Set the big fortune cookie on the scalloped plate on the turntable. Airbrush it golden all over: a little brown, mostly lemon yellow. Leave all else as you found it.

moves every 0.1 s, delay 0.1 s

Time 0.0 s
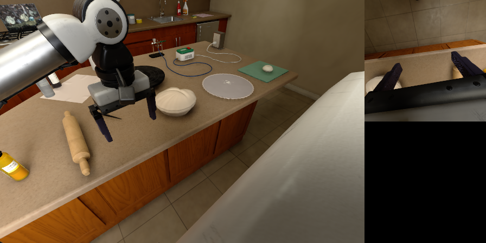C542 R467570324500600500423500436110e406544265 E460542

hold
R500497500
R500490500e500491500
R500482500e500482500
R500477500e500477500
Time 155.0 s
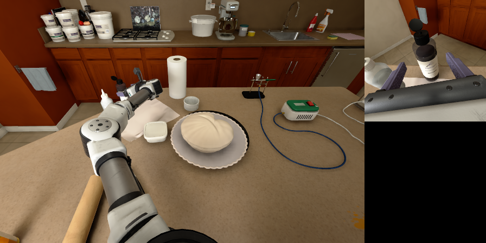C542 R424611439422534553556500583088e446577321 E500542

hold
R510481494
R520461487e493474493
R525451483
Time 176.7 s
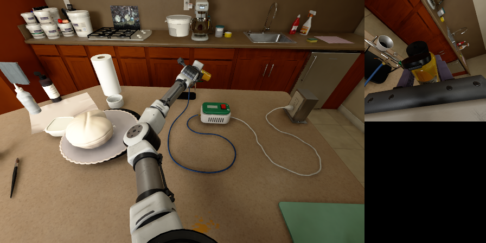C542 R525598466528533590544412518043e469592332 E500542

R504505512499500483500
R505506512499500482500
R504505511500500482500
R504504511500500483500
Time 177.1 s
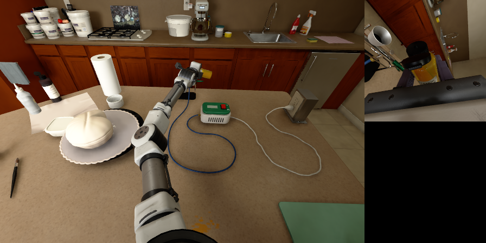C542 R527600471536526590520404520043e475595333 E500542

R503504511499500483500
R504503510499500483500
R501499507500500483500
R499493503500500483500
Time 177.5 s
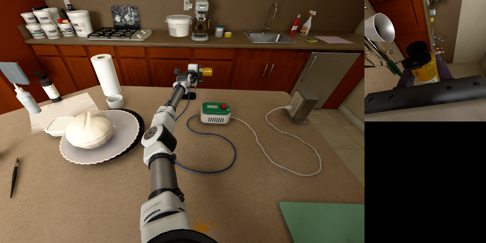C542 R528602474541519589499402521043e480596334 E500542

R498490501499500483500e502503500
R497489500499500483500e500503499
R496488500500500483500e501506499
R496489500500500483500
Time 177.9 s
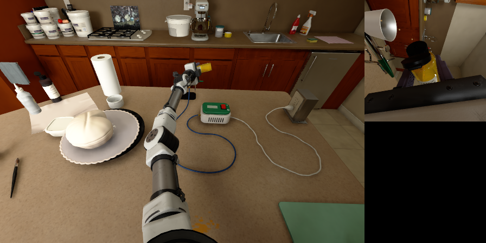C542 R527597475544508589471407523043e482599334 E500542

R495490500499500483500
R494490500499500483500
R493490500500500483500
R493492500500500484500
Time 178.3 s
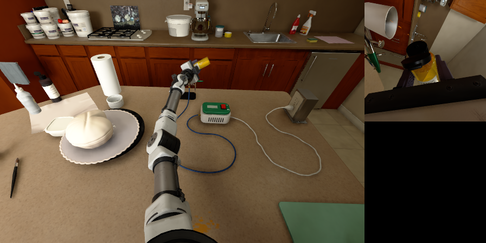C542 R525593475545498589448418524043e484602334 E500542

R495495500500500490500
hold
hold
hold
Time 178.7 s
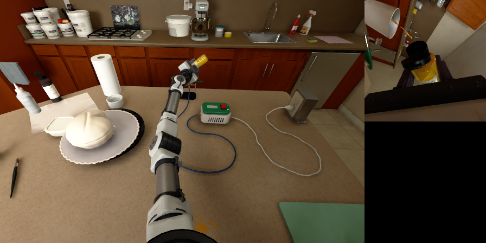C542 R523592475545494589441423524043e485603333 E500542

hold
hold
hold
hold
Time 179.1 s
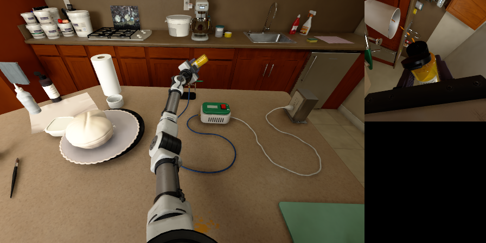C542 R523592475545494589441423524043e485603333 E500542

hold
hold
hold
hold
